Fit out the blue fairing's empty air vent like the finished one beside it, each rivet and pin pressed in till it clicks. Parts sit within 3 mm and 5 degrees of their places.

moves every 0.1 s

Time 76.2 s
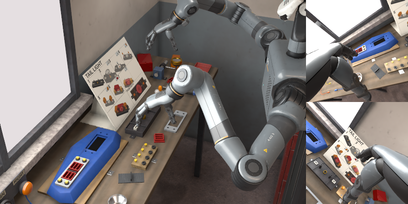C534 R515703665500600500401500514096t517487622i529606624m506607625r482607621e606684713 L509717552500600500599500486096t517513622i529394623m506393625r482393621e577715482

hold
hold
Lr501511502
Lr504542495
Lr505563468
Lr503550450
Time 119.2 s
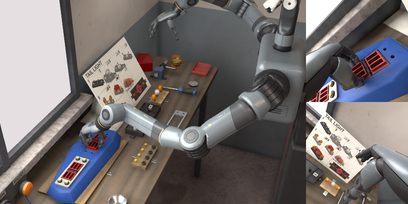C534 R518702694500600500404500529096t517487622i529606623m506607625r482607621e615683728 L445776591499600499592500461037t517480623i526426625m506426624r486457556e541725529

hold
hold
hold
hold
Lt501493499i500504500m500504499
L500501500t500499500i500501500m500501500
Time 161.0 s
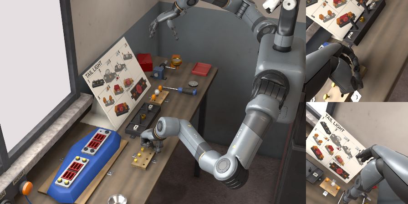C534 R518703694500600500404500529096t517487622i529606623m506607625r482607621e615684728 L506789597499600501565502424006t517471607i525441608m506456573r487460565e568731500

L500499500i500502500m500500497r500500497
L500494500t500497499i500503499m500500497r500500497
L499487500i500504499m500500497e495491497
L497479501m500500497r500500497
L491475503t501498500i500502500m500500497r500499498
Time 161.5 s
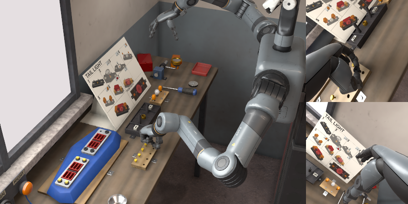C534 R518702694500600500404500529096t517487622i529606623m506607625r482607621e615684728 L505782597499600501565502424005t517470607i525442609m506456568r487459560e566728499

L475477507m500500499r500499499
L460482511501500500500i500502499r500499501
L453485514m500500501r500500501
L452487514501500501500
L452489513
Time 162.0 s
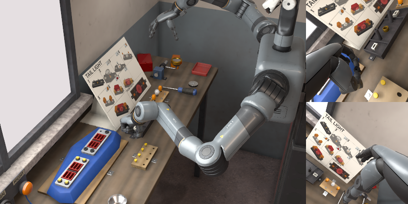C534 R518703694500600500404500529096t517487622i529606623m506607625r482607621e615684728 L482774603498600502565503424005t517470607i525441609m506456568r487459560e553726509

L453492513501500501500
L452495513t501496499i500504499
L452498513501500501500i500504498m500500499r500500499
L455500513t501495499i500505498m500500498
L460502511r500499498
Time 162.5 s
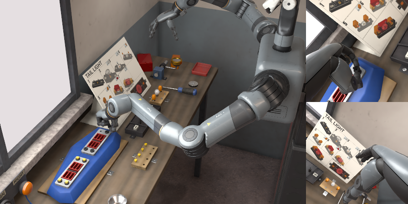C534 R518703694500600501404500529096t517487622i529606623m506607625r482607621e615684728 L457772611498600503564503424005t517470608i525442609m506456567r487459560e540723527

L468502508
L477502506501500502500m500500499
L488502503
hold
Lt501497499i500503499
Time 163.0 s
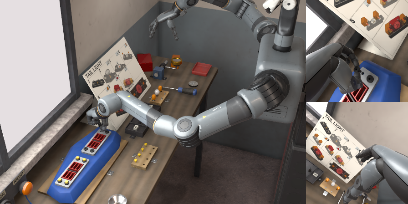C534 R518703694500600500404500529096t517487622i529606623m506607625r482607621e615684728 L449773613497600504564505423005t517470608i525442609m506456566r487458558e536721538

Lm500500501r500501501
Lm500500502r500501502
hold
L500501500m500500502
L500503500
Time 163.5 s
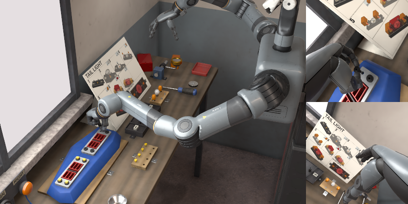C534 R518703694500600500404500529096t517487622i529606623m506607625r482607621e615684728 L449773613497600504564505423005t517470608i525442610m506456568r487459560e536721538

L500505500
L500505500
L500504500
L500504499
L500503499
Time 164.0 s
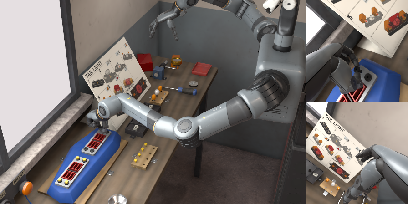C534 R518703694500600500404500529096t517487622i529606623m506607625r482607621e615684728 L448776613497600504564505423005t517470608i525442610m506456568r487459560e536722538

L500503500
L500503500
L500503500
L500502500
L500503500
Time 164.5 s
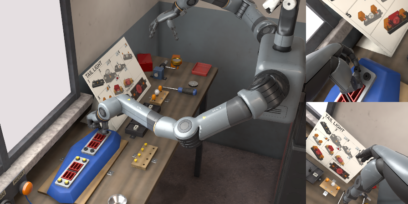C534 R518703694500600500404500529096t517487622i529606623m506607625r482607621e615684728 L448777613497600504564505423005t517470608i525442610m506456568r487459560e536722539

L500503500
hold
hold
Li500503498r500500501
Lt500499499i500501499
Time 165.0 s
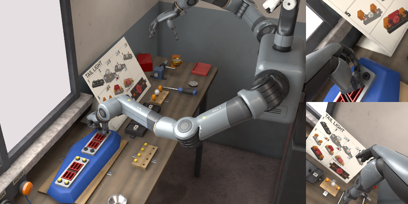C534 R518703694500600500404500529096t517487622i529606623m506607625r482607621e615684728 L448778613497600504564505423005t517470608i525442609m506456568r487459561e537722539

Lt500501500i500499500r500500499
Lt500501500r500500499
Lt500502500i500498500
Lt500503500i500498500
Lt500504500i500496500
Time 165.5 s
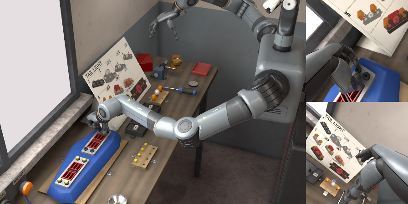C534 R518703694500600500404500529096t517487622i529606623m506607625r482607621e615684728 L448778613497600504564505423009t516473608i525439610m506456568r487459560e537722539

Li500497500
hold
L500498500t500502500
L500495500
L500493499t500501500
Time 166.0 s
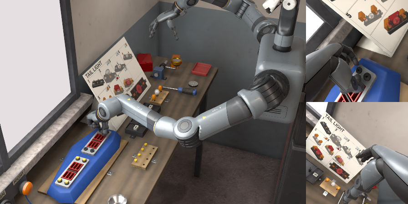C534 R518703694500600500404500529096t517487622i529606623m506607625r482607621e615684728 L448776613497600504564505423014t516476608i525436610m506456568r487459560e536722539

L501491499t500498500i500499499m500500503r500501503
L501493500t501496500m500500504r500501505
L500497500m500500505r500501505
hold
Lm500500502r500500502
Li500501500m500500501
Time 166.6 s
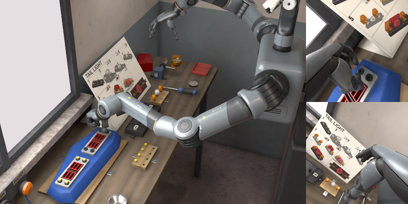C534 R518703694500600500404500529096t517487622i529606623m506607625r482607621e615684728 L448774613497600504564505423010t517472608i526435609m506456574r487460566e536721538

Lt500496500i500505500m500500501
Lt500496500
L500501500i500505500
Lt500498500i500505500
L500501500t500498500i500505500
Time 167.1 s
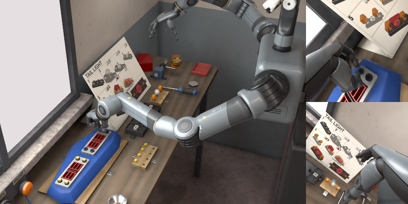C534 R518703694500600500404500529096t517487622i529606623m506607625r482607621e615684728 L448775613497600504564505423002t517468608i525443609m506456575r487460566e536721538

L501501500t500497500i500505500
L501501500t500497500i500505500
L500501499t500496500i500505500
L500504499t500496500
L500507500t500496500
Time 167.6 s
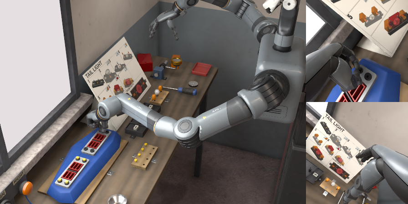C534 R518703694500600500404500529096t517487622i529606623m506607625r482607621e615684728 L449776613497600504564505423000t517463608i524449609m506456575r487460566e536722538

L500509500t500496500
L500510500t500496500
L501513500499500499500
L501517500t501500500i500502499m500500499
L500518499t501499499i500504498m500500497r500500497
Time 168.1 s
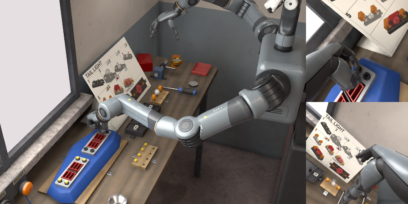C534 R519702693500600500404500528096t517487622i529606623m506607625r482607621e615684728 L448777613496600504564506423000t517461606i524450608m506456574r487460566e536722540

hold
Lm500500497r500500497
Lm500500497r500500497
hold
L501507499m500500497r500500497
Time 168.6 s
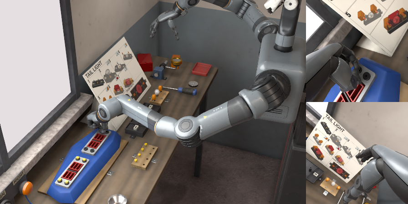C534 R519702693500600500404500529096t517487622i529606623m506607625r482607621e615684728 L448777613496600504564505423000t517461605i524451607m506456570r487460561e536722540

L501496499e499495494
L502491499m500500497r500499498
L505491498m500500497
L510494496r500499499
L513496495m500499499r500499499
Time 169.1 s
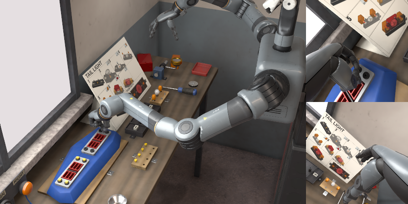C534 R518702694500600500404500529096t517487622i529606623m506607625r482607621e615684728 L451774612497600503564504423000t517461607i524451608m506456565r487459559e537721536

L513498495r500499499
L511500496
L507502497
L503503499t500499500i500501500
L501506500m500501502r500500501
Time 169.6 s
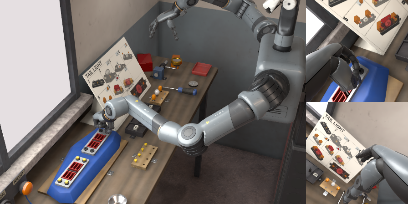C534 R518702694500600500404500529096t517487622i529606623m506607625r482607621e615684728 L455775610497600503564504424000t517462607i524450608m506455565r487458558e539723530

L500509500r500501502
L500510500t501498500m500501502r500501502
L500509500
L501512499t501497499i500503498m500500501r500500501
L501516499m500499499r500500499
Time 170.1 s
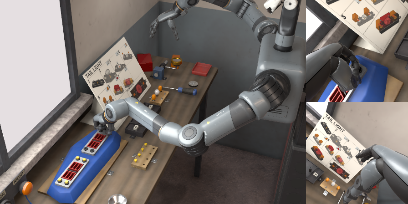C534 R519702693500600500404500529096t517487622i529606623m506607625r482607621e615684728 L455777610496600504564505423000t517462606i524450608m506456568r487459560e539724531

L500517499r500499499
Lm500500498r500499498
hold
hold
L500504499
L500494499
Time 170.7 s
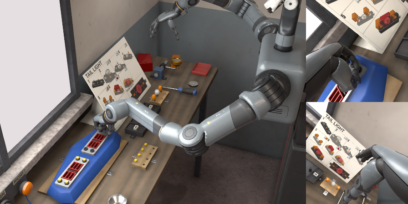C534 R518702693500600500404500529096t517487622i529606623m506607625r482607621e615684728 L456777610497600504564505423000t517461606i524451607m506456566r487458558e540724531

L497492496
L495492492m500499499
L493494488t501497499
L490496484
L484498477
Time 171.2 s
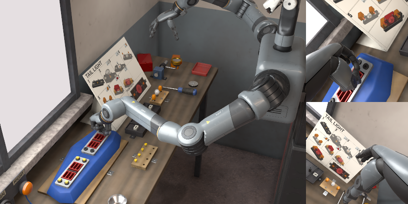C534 R518702694500600500404500529096t517487622i529606623m506607625r482607621e615684728 L452774605497600503564504423000t517461607i524451608m506455565r487458558e539722530

L479499471
L477499467
L478499466t501499500i500501500m500501501
L480499469m500501502r500501501
L484500476m500501503r500501502
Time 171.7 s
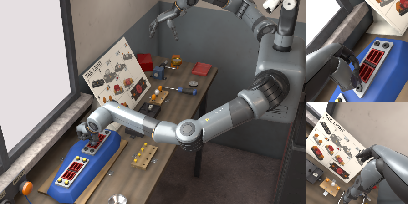C534 R518702693500600500404500529096t517487622i529606623m506607625r482607621e615684728 L440774588498600503564504423000t517461607i524450609m506456566r487458558e537718531

L487501482
L490501487
L495502493m500500501r500500501
L499504497
L501506500i500501499
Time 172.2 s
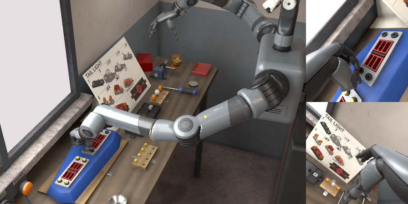C534 R518703694500600500404500529096t517487622i529606623m506607625r482607621e615684728 L436775582498600503564504423000t517461607i524450609m506456568r487459561e535716534

L501508500
L500509500
L500510500
L500513500t501497499i500503498
L500516499i500503499m500499498r500500499
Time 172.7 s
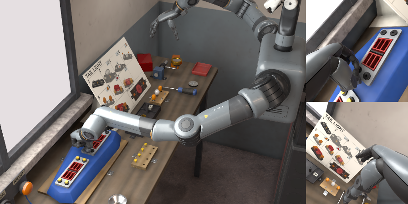C534 R519702693500600500404500528096t517487622i529606623m506607625r482607621e615684728 L436777582497600504564505423000t517462606i524450607m506456568r487459561e535717536

L500516499r500499498
Lm500500498
Lm500500498r500499498
L500515499
L500513499
L500504499
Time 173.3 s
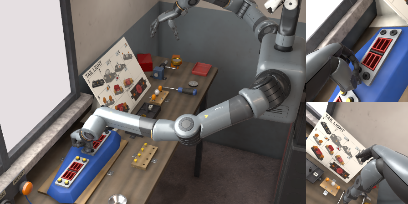C534 R519702694500600500404500529096t517487622i529606623m506607625r482607621e615684728 L436777582497600504564505423000t517462606i524450607m506455565r487457558e535717536

L500494499e501495490
L502491499500500500500
L506491498
L512494496
L514497495
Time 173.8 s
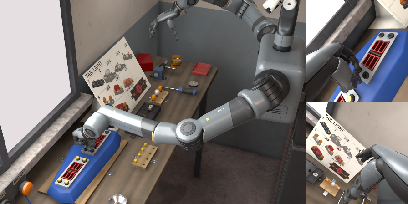C534 R518702694500600500404500529096t517487622i529606623m506607625r482607621e615684728 L439774581497600503564505423000t517461607i524450608m506455565r487457558e537717529

L512499495
L510501496
L506503498
L502504499t501498500i500502499m500500501r500501501
L501506500m500500502r500501502
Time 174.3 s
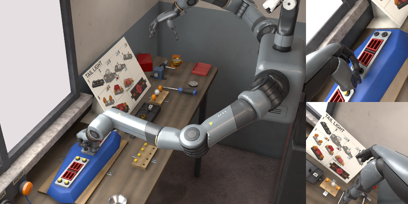C534 R518702694500600500404500529096t517487622i529606623m506607625r482607621e615684728 L443775580497600503564505423000t517461607i524450608m506456566r487458558e540718523

L500508500m500500502
L500510500m500500502r500500502
L500510500
L501513499t501497499i500503498
L500517499m500500499r500500499
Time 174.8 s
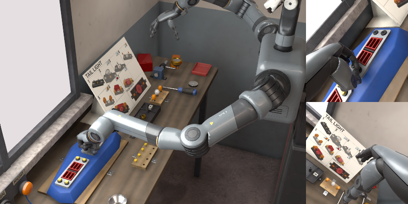C534 R519702694500600500404500529096t517487622i529606623m506607625r482607621e615684728 L443777580496600504564506423000t517461606i524450608m506456568r487458561e540719524

Lm500500498r500500498
hold
hold
L501518499m500500499r500499499
L501520499
hold
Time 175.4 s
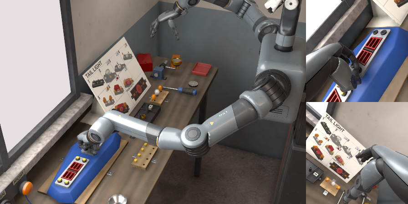C534 R519702694500600500404500529096t517487622i529606623m506607625r482607621e615684728 L443778580496600504564506423000t517462605i524450607m506455565r487457558e540719524

L500520499
hold
hold
L500513499t501497501i500501500r500501500
L500505499t500502502i500495502m500501504r500502503
L501494499t500507502i501489502m500500506r500501505
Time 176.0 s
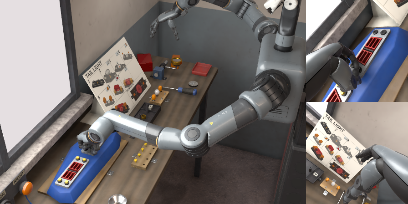C534 R518702694500600500404500529096t517487622i529606623m506607625r482607621e615684728 L443778580497600504564505423000t517461605i524450607m506456566r487458559e540719524

L505484500t500509502i501487502m500500506r500501506
L520481499t500508502i501490501m500500506r500501506
L537488497i500496500
L546497495t500501500e526498460
L546502496
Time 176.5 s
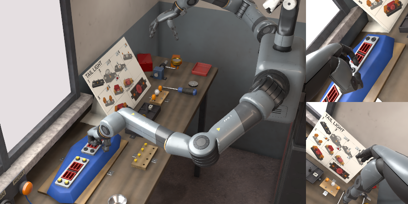C534 R518702694500600500404500529096t517487622i529606623m506607625r482607621e615684728 L456772579496600503564505424008t517471608i525437609m506456575r487460567e548718510

L546506497
L546507497
L546509496500500500500
L543512497
L534517497
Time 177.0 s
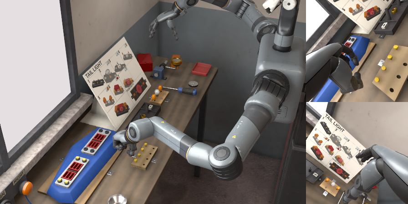C534 R518702694500600500404500529096t517487622i529606623m506607625r482607621e615684728 L481776576496600504565505424008t517471607i525437609m506456575r487460567e563717494

L520519498
L509519499
L503517500
L501512500
L501508500
